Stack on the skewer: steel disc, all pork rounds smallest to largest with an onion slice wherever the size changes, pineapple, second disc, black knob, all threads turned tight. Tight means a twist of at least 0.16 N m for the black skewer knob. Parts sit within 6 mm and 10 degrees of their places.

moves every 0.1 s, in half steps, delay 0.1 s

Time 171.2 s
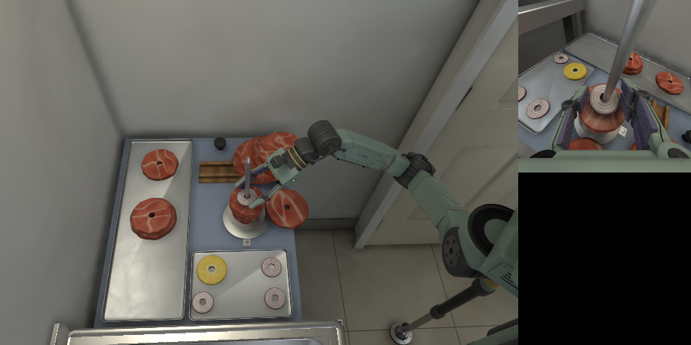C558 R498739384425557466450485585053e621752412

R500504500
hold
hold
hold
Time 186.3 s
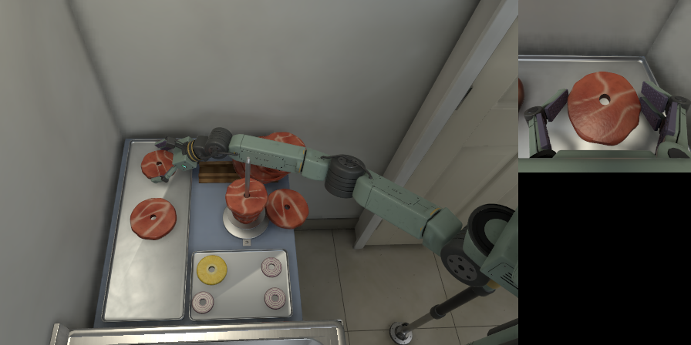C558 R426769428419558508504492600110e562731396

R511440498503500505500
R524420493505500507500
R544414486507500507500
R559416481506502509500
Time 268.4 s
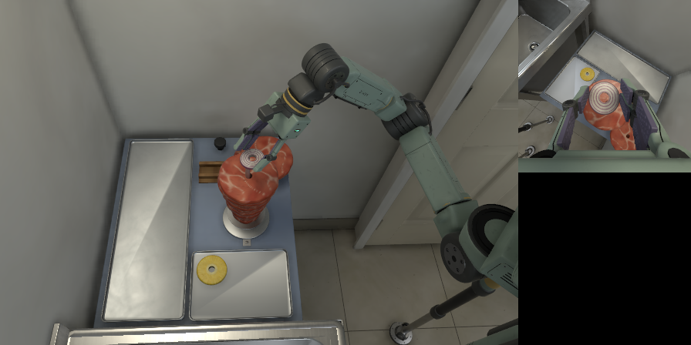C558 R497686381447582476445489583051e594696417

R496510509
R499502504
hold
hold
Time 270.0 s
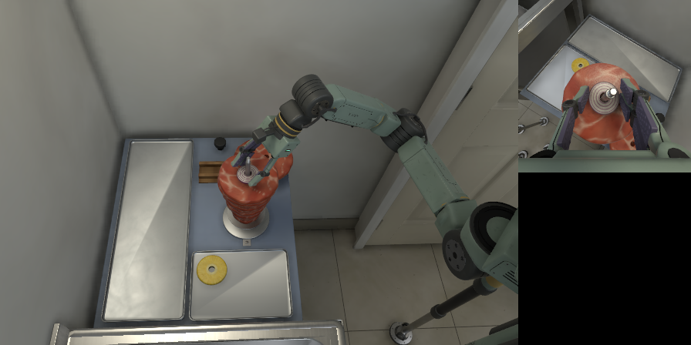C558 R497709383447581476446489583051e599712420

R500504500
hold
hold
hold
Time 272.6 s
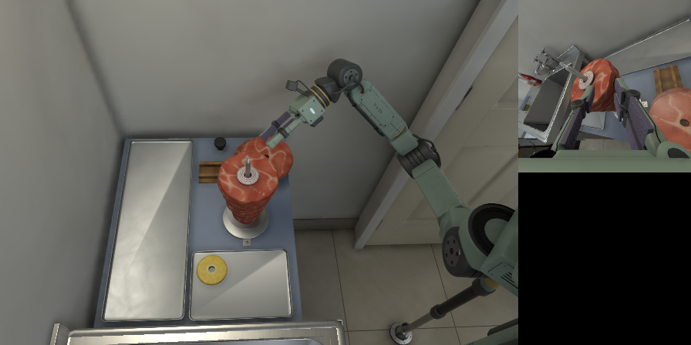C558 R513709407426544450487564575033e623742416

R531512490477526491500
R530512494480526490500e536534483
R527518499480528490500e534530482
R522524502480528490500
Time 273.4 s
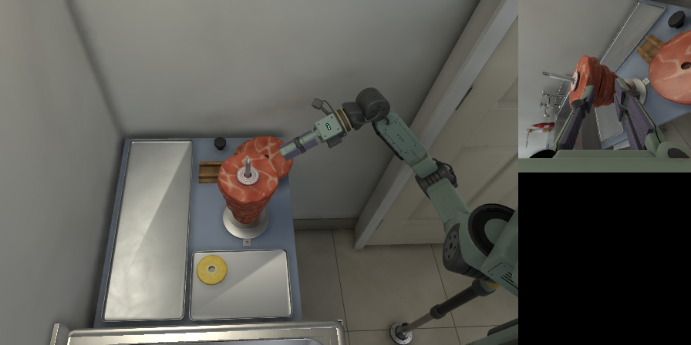C558 R523722406413542473525583549033e640759405

R518578500482530500500
R524580505483530503500
R532576515482530507500
R538570526482530509500
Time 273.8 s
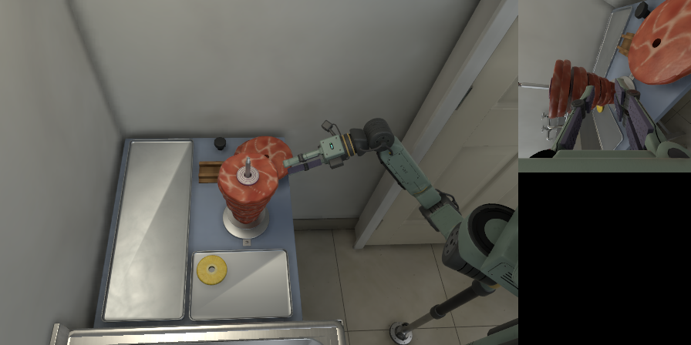C558 R529739407407536489531590530033e645779385

R542560537480528510500
R546550546479526512500
R546546554479524512500
R540544557482524511500
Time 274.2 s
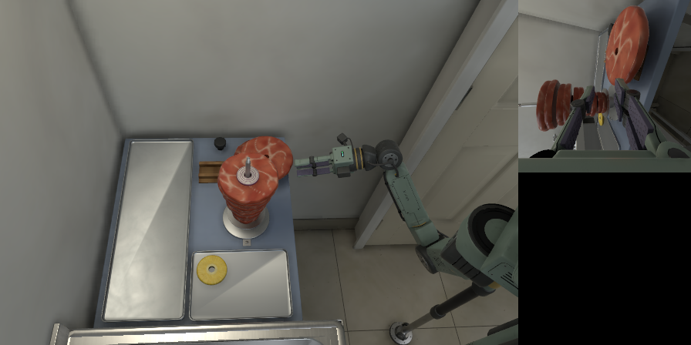C558 R539751417403525504525596509033e640793359

R522542551484520507500
R504536542487514505500
R493526525493508505500
R488516510
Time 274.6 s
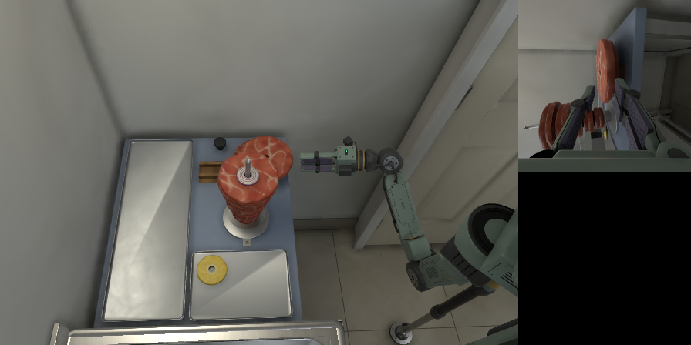C558 R541758426403520512520598498033e633796351

R491506504
R498500502
hold
hold
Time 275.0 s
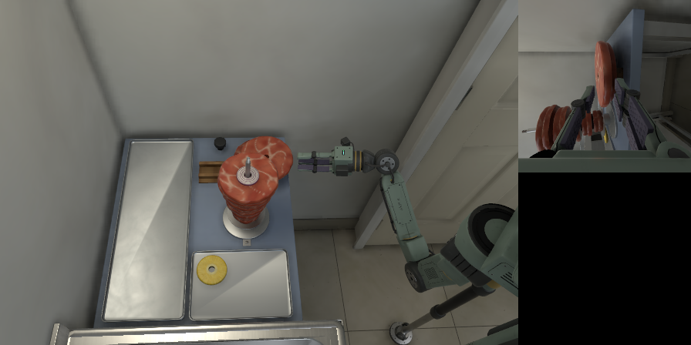C558 R540759427403520513520598498033e633796351

hold
R490506500
R477510502
R471508502
R473504503
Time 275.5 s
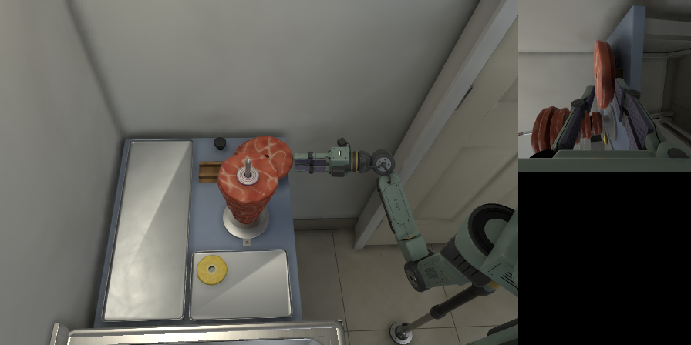C558 R536761427403520513520598498033e633796352

R475502503
R479502504
R487502502
hold
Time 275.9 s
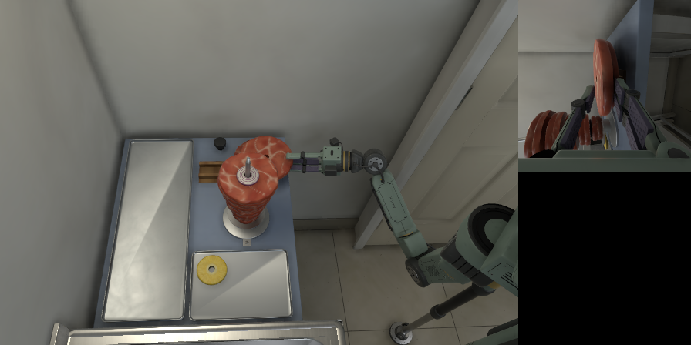C558 R531761428403521513520598498033e634795355

hold
R500500500500500500482
hold
hold
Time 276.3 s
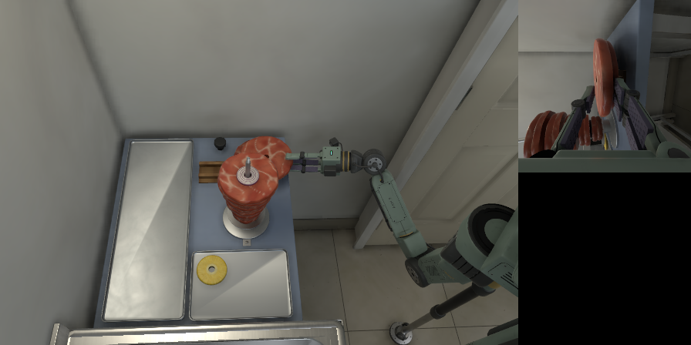C558 R531761428403521513520598498027e634795355

hold
hold
hold
hold
R500498500500500500496
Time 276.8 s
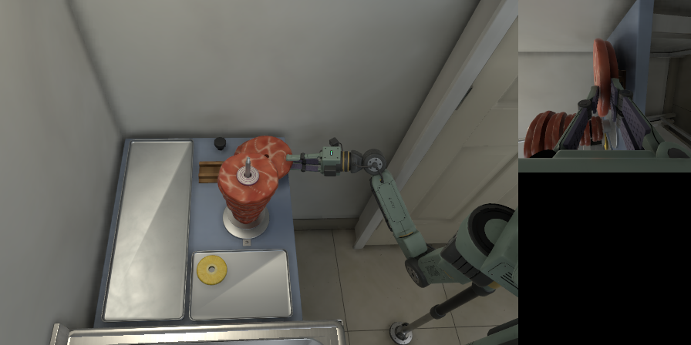C558 R531761428403520513520598497018e634795355

hold
R500500500
R500500500500500498500
hold
hold
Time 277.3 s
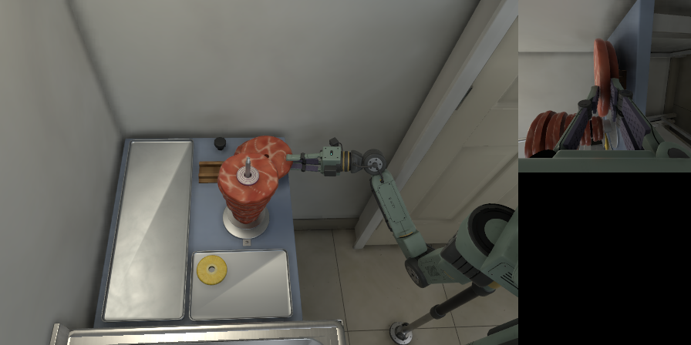C558 R531761428403520513520598497018e634795355

hold
R500492500500500498492
R498482500
R498476500
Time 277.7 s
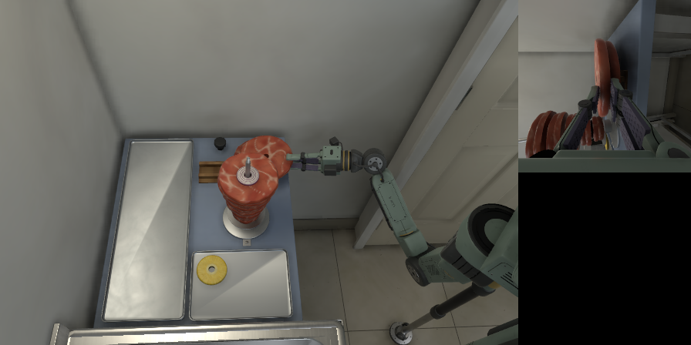C558 R531759428403521513520598497017e635794357

R498474500500500500504
R500470500
R500464500
R500444502500498502500
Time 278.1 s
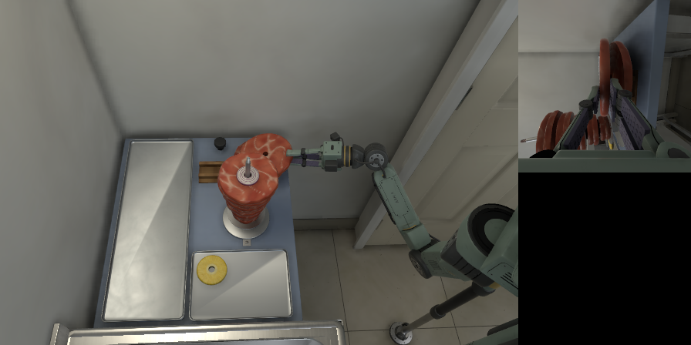C558 R531753428403522513521598497015e638792364

R501422504501496506500
R504404509501490515500
R505392513500484522500e521456567
R507394516499480526500e513458560
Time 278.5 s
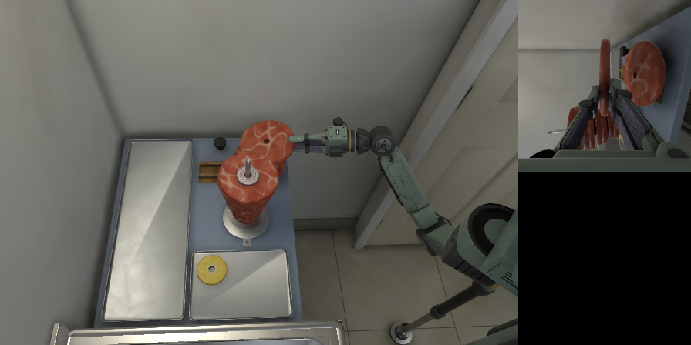C558 R531733430401514504514599498016e644782380

R505394513500478529500e501460555
R496394499499478526500e491462553
R488398479496480522500
R478408457497480516500
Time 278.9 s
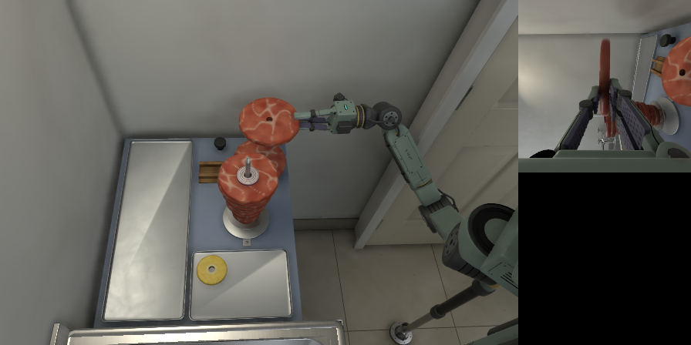C558 R531713430401498489498600498016e644774390

R473418440498478512500
R469422431498478510500
R467428428498478508500
R467442420502476502500
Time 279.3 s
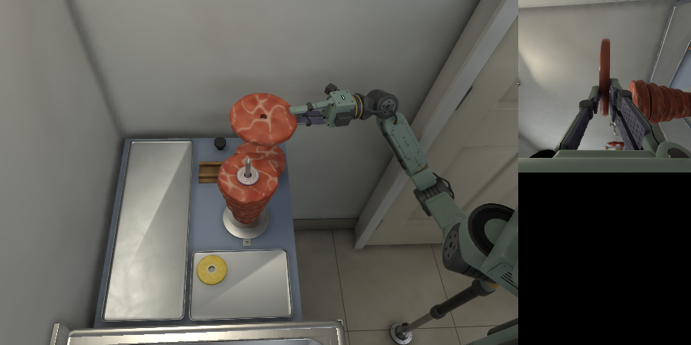C558 R525695417404491472492600496015e639766400

R468460416502476498500
R469490418505480497500
R475518430505488495500
R482524449503494496500
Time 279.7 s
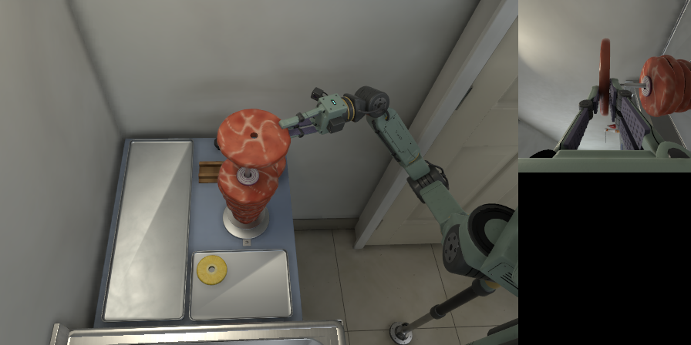C558 R517690397410496456497600498015e632758407

R489516471
R496508487
hold
hold
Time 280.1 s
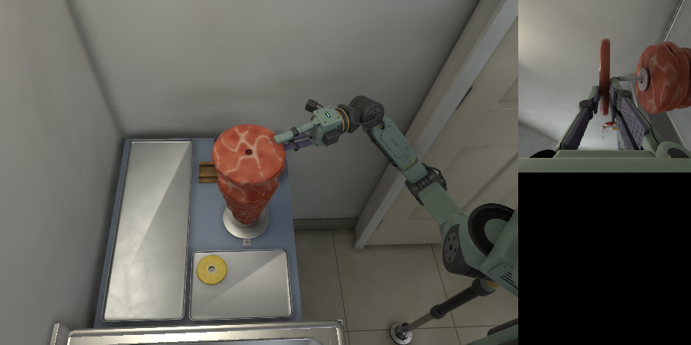C558 R516693393411497455497600499015e631760406

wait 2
R498510502
R498522502
R498534500
R500540500
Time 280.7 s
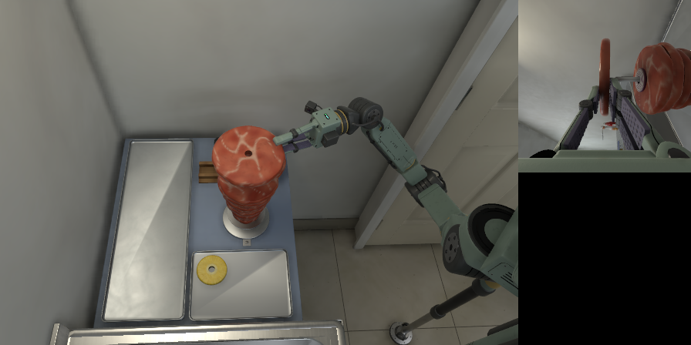C558 R515695394410497456497600499015e632761405

R500548500
R500552500
R500544498
R500530498500500500510
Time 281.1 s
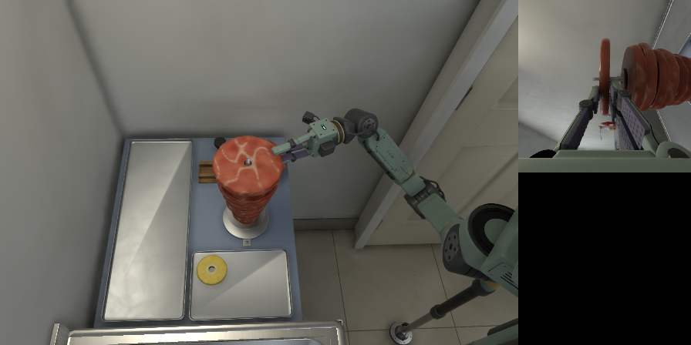C558 R515707394410497456497600499015e633771397

R500514500500500500506
hold
hold
hold
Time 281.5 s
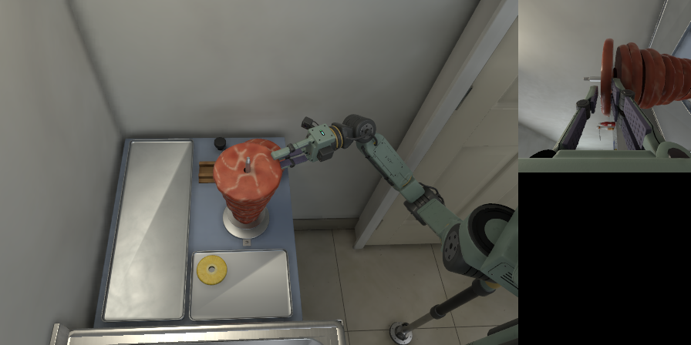C558 R515710394410497456497600499022e633772396

hold
R513500507
R526500513
R543500521
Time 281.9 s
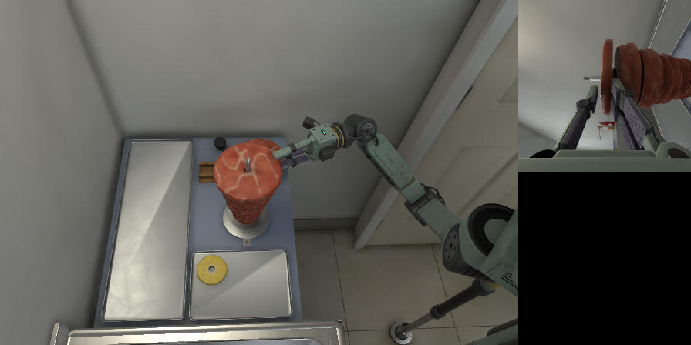C558 R518710395410497456497600499022e634772395

R553500529
R543508541500506492500
R523518547498512481511
R492528541499518475500
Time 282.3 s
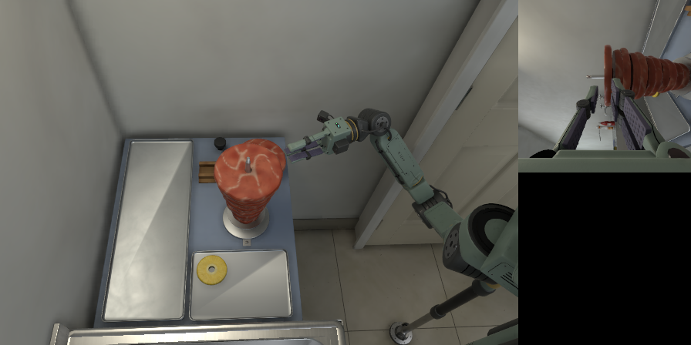C558 R527712404408502460504600498023e641771395

R467540530499520473500
R474558529501524474500
R494574529503528476500
R504588531504530480500
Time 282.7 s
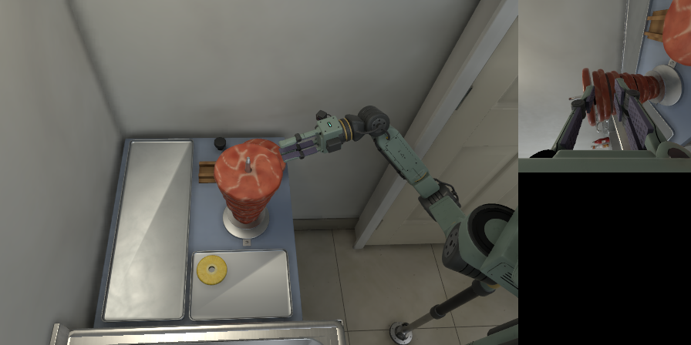C558 R522724410405521477522597496033e645769396

R508594530505530483500
R522594533508528489500
R536588536509524496500
R549582538507522504500
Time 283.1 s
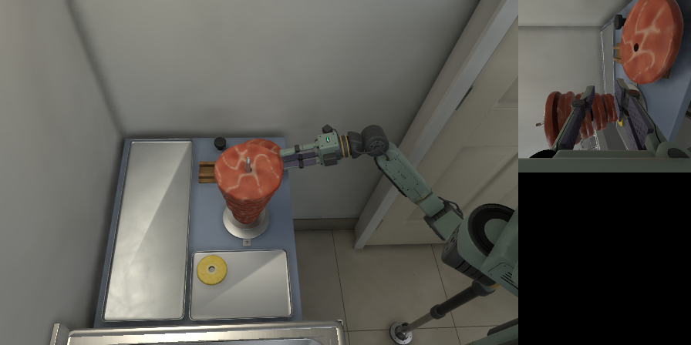C558 R527745418404528499528596495033e649780380

R556574538507518507500
R542568533507514507500
R521560529505512505500
R500544520504506503500
